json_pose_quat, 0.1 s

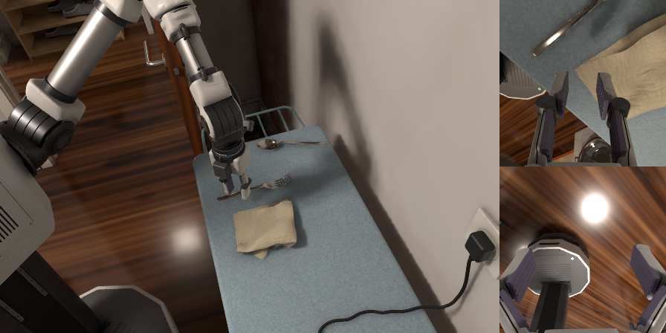R 679 -247 899, 0 0 -100, 0 -100 0, 96. L 429 410 958, 0 0 -100, 100 8 0, 30. Camera 840 -56 1701, -42 53 -74, 85 51 -11
{"right": {"position": [0.679, -0.247, 0.899], "rotation": [0.000, 1.000, 0.000, -0.001], "gripper": 0.096}, "left": {"position": [0.429, 0.410, 0.958], "rotation": [0.001, 0.677, 0.736, -0.002], "gripper": 0.030}}

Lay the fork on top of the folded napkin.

{"left": {"position": [0.426, 0.418, 0.959], "rotation": [0.001, 0.735, 0.678, -0.003]}}
